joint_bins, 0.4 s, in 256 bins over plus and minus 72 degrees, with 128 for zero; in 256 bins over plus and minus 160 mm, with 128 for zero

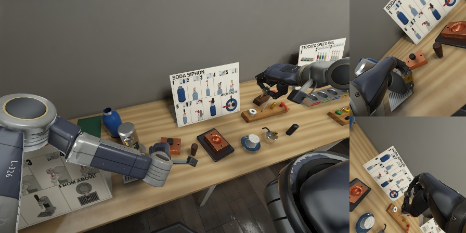R joints 107 85 -72 110 89 -58 -17, 421 -458 376, 27 -20 -94, 94 27 21, 9, tips 17 30 106, 18 62 108, 6 45 64, -10 42 58, -22 41 52. L joints -4 87 -124 102 37 -69 118, 392 -74 125, 3 -3 -100, -98 21 -4, 19, tips 14 -29 124, 24 -62 125, 6 -63 125, -11 -42 56, -22 -41 51. Torso joints 668. Base. Head -17 49. Camera 108 -26 727, 63 -20 -75, -30 -95 0

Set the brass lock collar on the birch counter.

128 128 129 128 128 128 128 14 128 128 128 128 128 128 128 128 128 128 128 128 128 128 128 122 119 120 114 121 144 120 11 128 128 128 128 128 128 128 128 128 128 128 128 128 128 128 126 128 128 128 128 128
